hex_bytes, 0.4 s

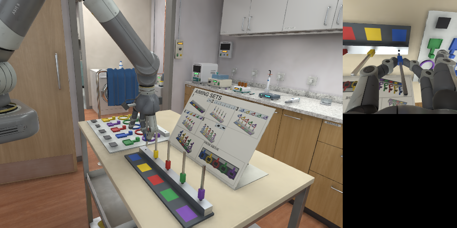R -84 328 784, 1 100 9, -54 -7 84, 8, tips 0 -16 175, 30 103 174, 0 15 178, -30 100 175. Base. Camera 431, 1 29 96, 100 -5 0

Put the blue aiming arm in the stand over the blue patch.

8337FC85A7C47FF803FFF800800800800800800800800800800800800800800800
